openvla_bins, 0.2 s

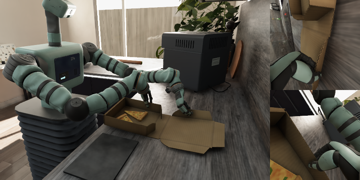R 68 78 968, 20 92 34, 38 -39 84, 0, tips 13 34 105, 17 45 105, 2 44 106. L 266 107 894, 71 69 12, 37 -51 78, 3, tips 14 -34 103, 17 -51 105, 4 -47 104. Base. Camera 456, -1 -94 -34

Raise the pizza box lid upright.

129 134 133 118 126 131 0 128 128 128 128 128 128 128 128 128 130 132 136 98 127 133 0 128 127 127 128 129 128 128 129 128 128 128 128
